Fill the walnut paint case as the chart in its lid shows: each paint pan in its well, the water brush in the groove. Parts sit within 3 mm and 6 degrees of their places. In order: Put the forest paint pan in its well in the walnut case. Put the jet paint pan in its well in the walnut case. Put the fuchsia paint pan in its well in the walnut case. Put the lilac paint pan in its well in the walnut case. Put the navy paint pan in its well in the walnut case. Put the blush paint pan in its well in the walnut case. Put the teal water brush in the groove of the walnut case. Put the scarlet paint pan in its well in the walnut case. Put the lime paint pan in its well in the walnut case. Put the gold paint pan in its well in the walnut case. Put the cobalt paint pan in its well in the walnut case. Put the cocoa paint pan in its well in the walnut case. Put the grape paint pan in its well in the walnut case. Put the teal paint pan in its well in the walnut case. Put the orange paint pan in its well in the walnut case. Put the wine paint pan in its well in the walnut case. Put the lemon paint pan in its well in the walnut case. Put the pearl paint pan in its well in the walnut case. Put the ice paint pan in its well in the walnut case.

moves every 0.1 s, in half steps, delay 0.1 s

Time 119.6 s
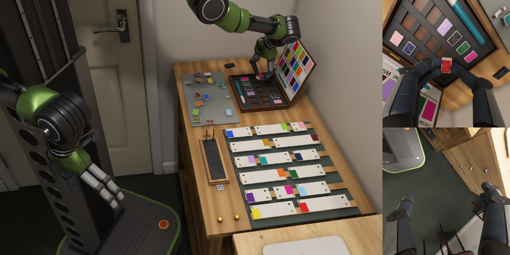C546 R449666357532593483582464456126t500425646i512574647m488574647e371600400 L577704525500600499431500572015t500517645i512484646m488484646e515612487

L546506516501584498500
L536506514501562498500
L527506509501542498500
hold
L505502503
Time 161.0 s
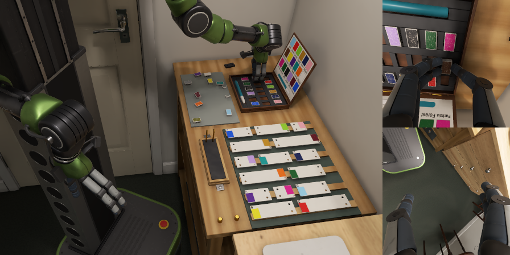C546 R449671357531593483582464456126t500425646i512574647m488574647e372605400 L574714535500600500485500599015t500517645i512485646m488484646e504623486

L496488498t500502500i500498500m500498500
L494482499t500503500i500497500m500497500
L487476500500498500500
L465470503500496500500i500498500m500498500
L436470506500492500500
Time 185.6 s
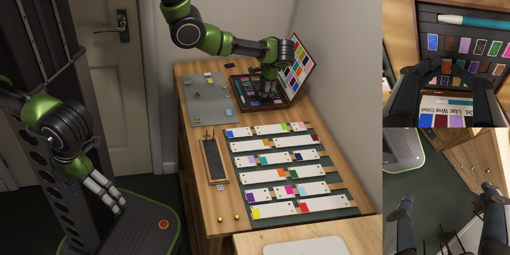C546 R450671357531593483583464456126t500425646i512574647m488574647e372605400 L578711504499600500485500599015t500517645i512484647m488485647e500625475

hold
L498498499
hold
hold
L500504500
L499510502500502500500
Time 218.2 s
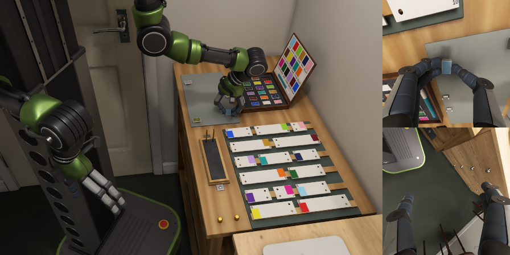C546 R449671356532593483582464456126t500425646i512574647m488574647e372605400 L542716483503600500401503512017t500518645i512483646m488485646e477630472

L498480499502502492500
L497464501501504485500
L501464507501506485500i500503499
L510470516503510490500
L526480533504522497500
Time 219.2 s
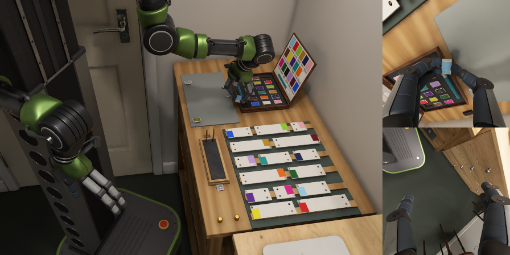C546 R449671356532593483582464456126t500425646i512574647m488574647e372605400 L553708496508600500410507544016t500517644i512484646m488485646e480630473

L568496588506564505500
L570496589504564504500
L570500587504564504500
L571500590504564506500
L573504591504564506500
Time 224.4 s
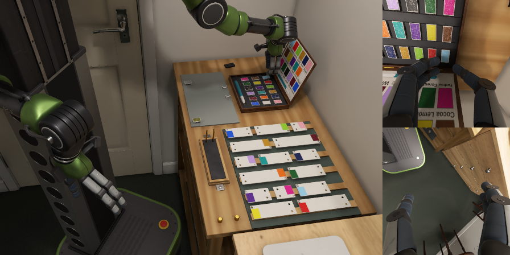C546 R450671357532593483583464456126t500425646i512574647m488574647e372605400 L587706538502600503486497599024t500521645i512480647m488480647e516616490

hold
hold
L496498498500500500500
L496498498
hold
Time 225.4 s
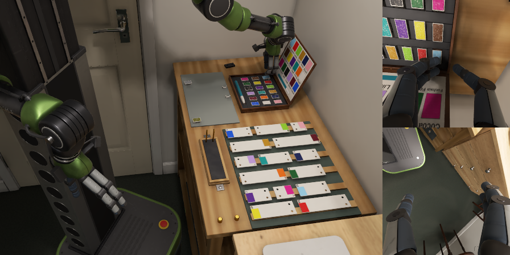C546 R450671357531593483583464456126t500425646i512574647m488574647e372605400 L587711543502600500485500599024t500521645i512480647m488480647e519613494

L498510499
L495504497
L491500496
L488500496
L486500497
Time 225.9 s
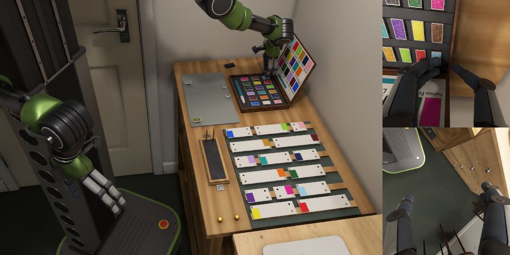C546 R449671357531593483583464456126t500425646i512574647m488574647e372605400 L587712543502600500485500599024t500521645i512480647m488480647e521612494

hold
hold
L496490498
L495484497
L493472496
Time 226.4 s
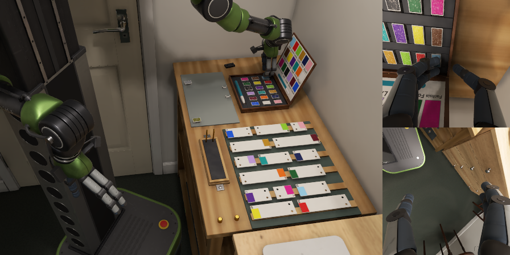C546 R450671357531593483583464456126t500425646i512574647m488574647e372605400 L585712542502600500485500599024t500521645i512480647m488480647e518614493

L490466497
L492470498
hold
hold
hold
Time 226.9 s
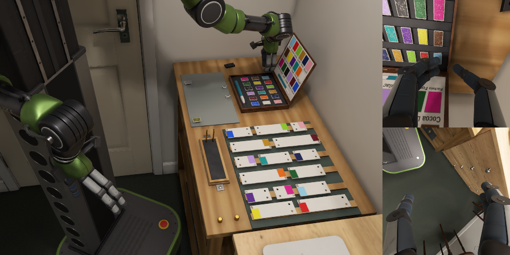C546 R449671357532593483582464456126t500425646i512574647m488574647e372605400 L584707542503600500485500599024t500521645i512480647m488480647e513617491

hold
L500498496500502500500
L502496492500508500500
L505496485498518499500
L508496479498526499500
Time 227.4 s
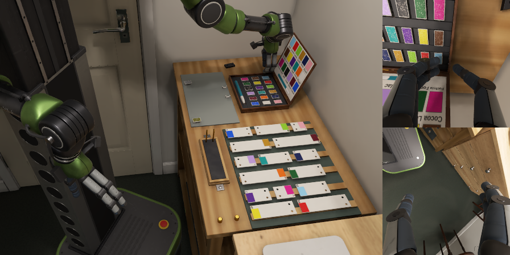C546 R450671357531593483583464456126t500425646i512574647m488574647e372605400 L585707542502600500486500599024t500521645i512480647m488480647e513617491

L511496474497530496500
L511496474497530496500
L509498478496526498500
L506498483498518499500
hold
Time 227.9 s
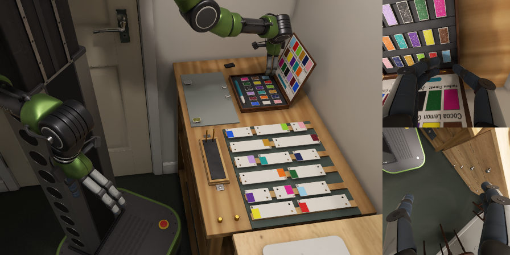C546 R449671357531593483583464456126t500425646i512574647m488574647e372605400 L587707537503600498507502600024t500521645i512480647m488480647e510620489

hold
hold
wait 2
L498490499t500509501i500491500m500491500
L497478496500502500500t500517501i500483500m500483500
L496460494t500524500i500476500m500476500
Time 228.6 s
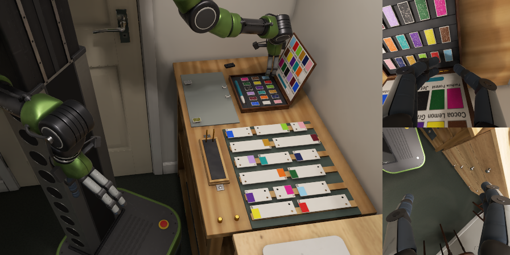C546 R450671357531593483583464456126t500425646i512574647m488574647e372605400 L587706536503600497511503599033t500526646i512476647m488476647e509620488

L496444491501502503500t500520500i500480500m500479500
L494426486502502505500m500487500
L490418475502504510500
L487418464502508514500
L483422453502510519500
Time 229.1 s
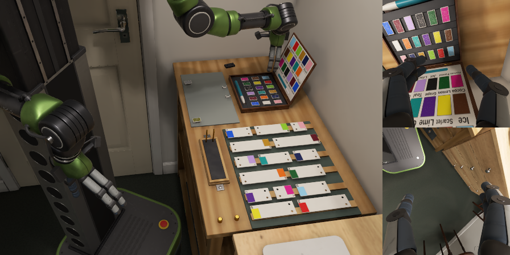C546 R449671357531593483583464456126t500425646i512574647m488574647e372605400 L586693533500600498513502599078t500548646i512453647m488453647e505622485

L480432441502514523500
L478442433502514528500
L478458428501516530500
L478472433502514528500
L482484446501510521500
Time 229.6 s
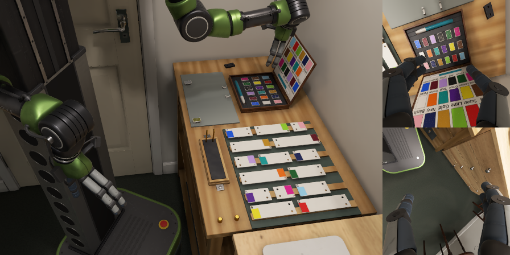C546 R449671357531593483583464456126t500425646i512574647m488574647e372605400 L582680520481598501522504597079t500549646i512453647m488453647e505623481

L487492464500506513500
L491496482
hold
hold
hold
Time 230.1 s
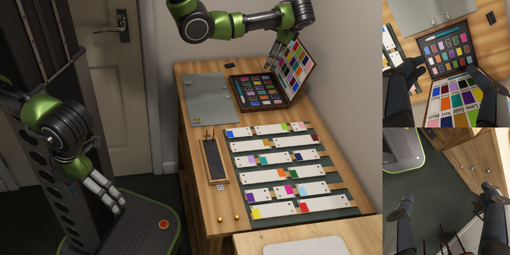C546 R449671356531593483583464456126t500425646i512574647m488574647e372605400 L580679514474596502526505596079t500549646i512453647m488453647e505623478

hold
hold
hold
hold
hold
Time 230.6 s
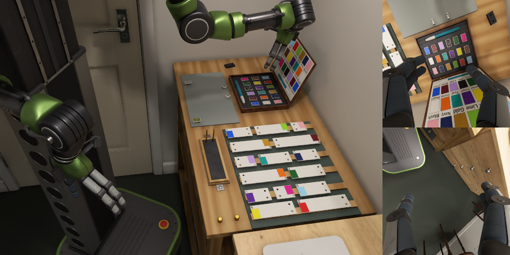C546 R449671356531593483583464456126t500425646i512574647m488574647e372605400 L580679514474596502526505596079t500549646i512453647m488453647e505623478

hold
hold
hold
hold
hold
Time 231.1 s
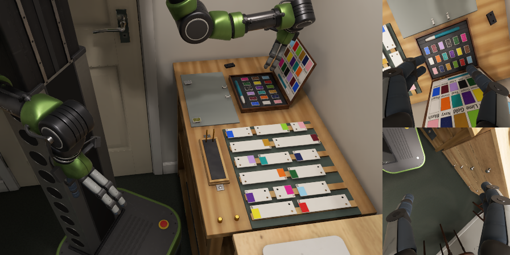C546 R449671356531593483583464456126t500425646i512574647m488574647e372605400 L580679514474596502526505596079t500549646i512453647m488453647e505623478

done
